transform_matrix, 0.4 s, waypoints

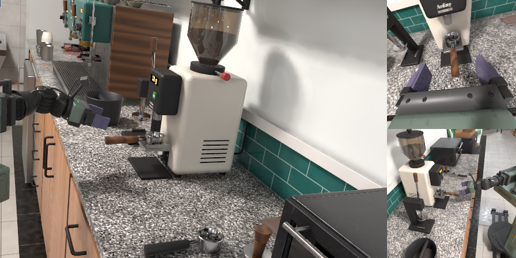R 134 568 186, 59 75 -29, 78 -62 0, 94. Base. Camera 912 -402 583, -40 86 -30, 88 46 15
matrix: 0.180 0.784 0.594 0.134 0.231 -0.620 0.750 0.568 0.956 0.002 -0.293 0.186; gripper: 0.094
base: 0.000 0.000 0.000

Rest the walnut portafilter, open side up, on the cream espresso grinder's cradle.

matrix: 0.181 0.784 0.593 0.133 0.222 -0.620 0.752 0.567 0.958 -0.004 -0.287 0.187
